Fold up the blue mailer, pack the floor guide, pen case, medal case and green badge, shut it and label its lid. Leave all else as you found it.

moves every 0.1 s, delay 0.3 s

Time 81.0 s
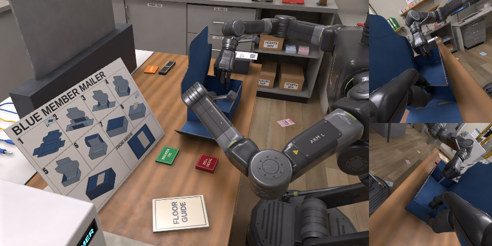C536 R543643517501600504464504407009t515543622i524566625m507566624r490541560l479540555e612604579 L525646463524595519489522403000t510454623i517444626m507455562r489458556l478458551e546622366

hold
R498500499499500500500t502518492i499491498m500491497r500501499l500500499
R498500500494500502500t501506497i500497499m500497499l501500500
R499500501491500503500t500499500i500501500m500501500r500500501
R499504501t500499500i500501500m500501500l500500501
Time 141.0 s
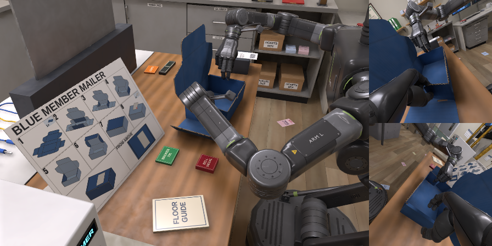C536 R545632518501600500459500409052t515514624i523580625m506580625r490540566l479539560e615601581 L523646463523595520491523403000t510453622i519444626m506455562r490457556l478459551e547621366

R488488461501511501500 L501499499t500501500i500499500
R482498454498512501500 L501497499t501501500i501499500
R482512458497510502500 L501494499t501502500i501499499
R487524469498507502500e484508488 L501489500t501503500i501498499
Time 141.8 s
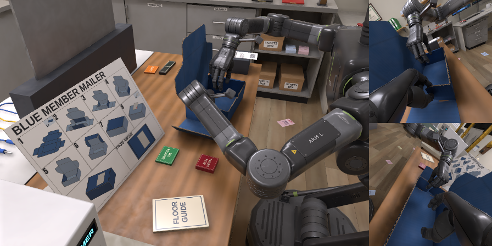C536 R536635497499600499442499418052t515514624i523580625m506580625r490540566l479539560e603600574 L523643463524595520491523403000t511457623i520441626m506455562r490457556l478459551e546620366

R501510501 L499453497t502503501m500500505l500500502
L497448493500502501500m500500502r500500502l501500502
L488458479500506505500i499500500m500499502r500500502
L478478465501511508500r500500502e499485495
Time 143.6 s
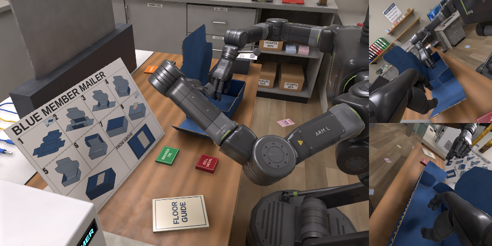C536 R536644497499600498442498419052t515514624i523580625m506580625r490540566l479539560e603605573 L505621437509598519461521410012t515472625i515434626m507456574r490459566l478461559e544608365

Lt500516502i501483502m499495523
Lt500530501i504472501m497472544
Lt501532498i507469498m498452544
Lt500525496i506480497m499451526
Li505488497m503468507
Lm503480500
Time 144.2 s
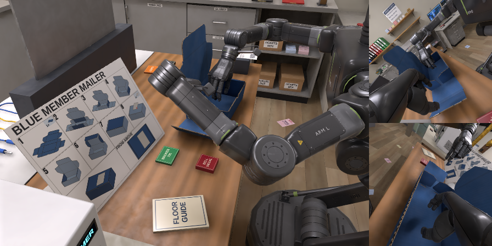C536 R536644497499600498442498419052t515514624i523580625m506580625r490540566l479539560e603605573 L505621437509598519461521410038t515487627i516417628m505451599r490459566l478461559e544608365

hold
hold
R502508501500499500500 L501508493501501500500t500491501i500508501m500507500
R502517502 L501517485502501499500t500485501i500514501m500512500
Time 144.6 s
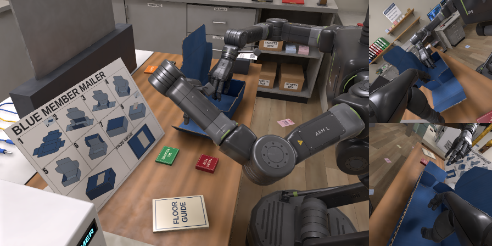C536 R536644497499600498442498419052t515514624i523580625m506580625r490540566l479539560e603605573 L505621437509598519461521410096t515511623i523394624m505400625r490459566l478461559e544608365

R502522502500499500500 L501526480503501499500t500485501i500514501m500512500
R501518500 L501527483503502499500t500487500i500512500m500512500
R501515500 L502526489t500487500i500512500m500512500
R501512500 L502523496t500486500i500511500m500512500e505507495
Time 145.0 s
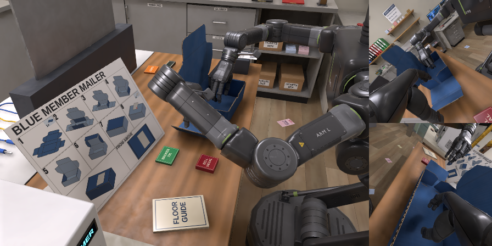C536 R536648497499600498442498418052t515514624i523580625m506580625r490540566l479539560e604607573 L505624435509598520460522411087t515504624i523402625m506401625r490459566l478461559e545610363

R502511501 L504521505500500500500t500487500i500512500m500512500e503506497
R502514501e501504500 L506519512t500490500i500512500m500512500
Rt500500501 L507517516t500502500i500501500m500501500
R502514502 L506514515t501496499i500502499m500502499r500500499l500500499
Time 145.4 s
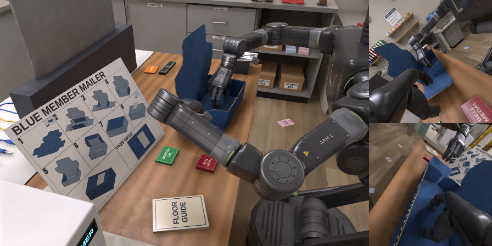C536 R536653497499600498443498418052t516513624i523580625m506580625r490540566l479539560e604610573 L505635430511597523459525412055t515487624i524418625m506416625r490459566l478461559e549615359

Rm500500501 L504509509t501500500i500503500m500503500r500501500l501500500
Lt500497500
Rt499501502i501501501 Lt500498500m500504500r500500501l500500501
Ri500500501 Lt500496500
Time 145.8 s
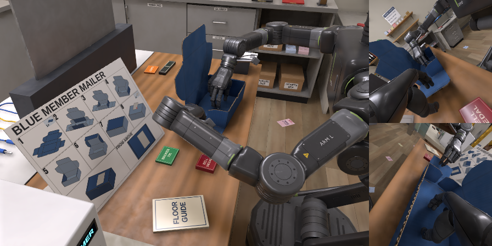C536 R536653497499600500443499418053t515513624i523580625m506580625r490540566l479539560e603609573 L508642434511597523459525412041t515481624i524425625m506423625r490459566l478461559e549617360

Lt500489498i500504499m500504499r500499498l500499498
Lt499500500i500501500m500501500r500500499l501500500
Rt499501500 L499499502i500499500r500500501
L498499503t500505501r500500501l500500501
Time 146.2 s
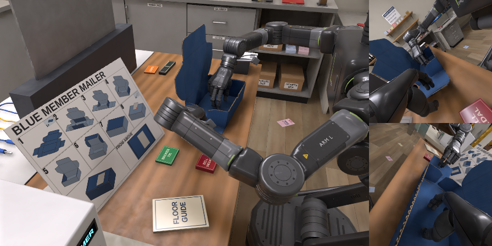C536 R536653497499600500443499418052t515513625i524581626m506580626r490540566l479539560e603609573 L508643435511597523459525412032t515477624i524430625m506429625r490460566l479461560e549618360

Li500499500
hold
Ri500500499
Rm500500499
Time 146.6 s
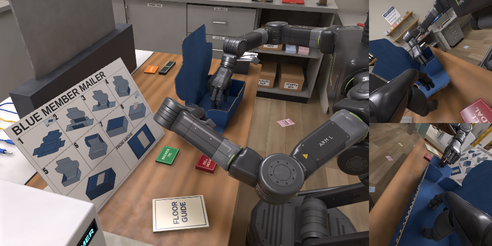C536 R536653497500600500442500418052t515513625i523580626m506580626r490540566l479539560e603609572 L508643435511597523459525412031t515476624i524430625m506430625r490460566l479461560e549618360

Rt499501500
Lt500495500i500505500m500504500
hold
Li500505500m500504500
Rt498501500 Lt500496500i500505500m500504500
Rm500500501 Lt500496500i500505500m500504500
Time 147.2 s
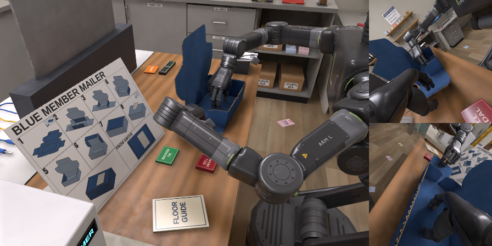C536 R536653497500600500442500418052t515513624i523580625m506580625r490540566l479539560e603609572 L508643435511597523459525412027t515474624i524432625m506432625r490460566l479461560e549618360

Ri500500501 Li500505500m500504500
Lt500496500i500505500m500504500
Lt500496500i500505500m500504500
Rm500501500 Lt500496500i500505500m500504500
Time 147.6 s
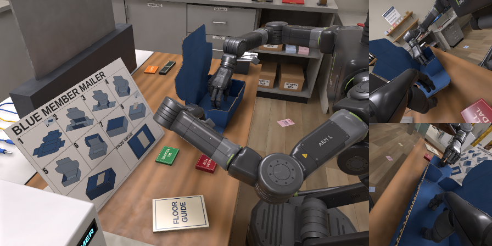C536 R536653497500600500442500418052t515513624i523580625m506580625r490540566l479539560e603609572 L508643435511597523459525412016t515469624i524439625m506437625r490460566l479461560e549618360

Rt498501501i501501500 Lt500496500i500505500m500505500
Lt500496500i500506500m500505500
Lt500501500i500501499m500505500
Rt498501501i500501500 L504492509497500501500m500505500
